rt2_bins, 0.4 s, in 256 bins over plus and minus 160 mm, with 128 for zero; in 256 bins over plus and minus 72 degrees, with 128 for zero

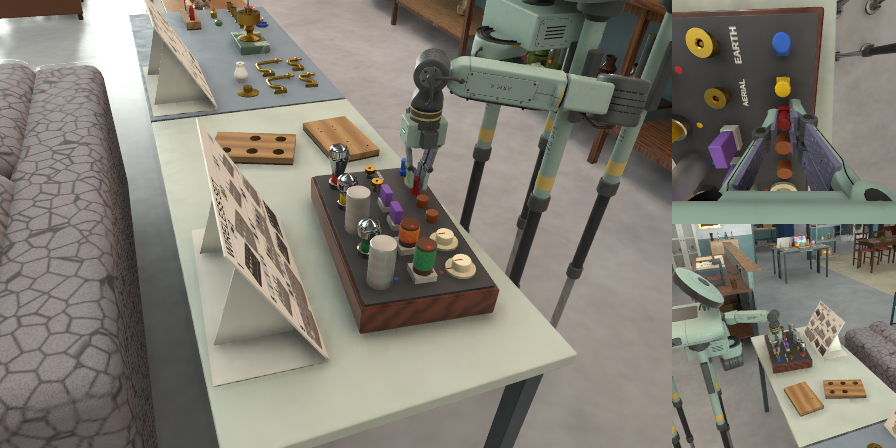R 528 195 106, 0 0 -100, -99 14 0, 13. Base. Camera 1056 1072 727, -29 -75 -60, -94 34 3

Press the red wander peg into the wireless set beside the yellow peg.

0 128 128 130 128 128 128 197 128 128 128
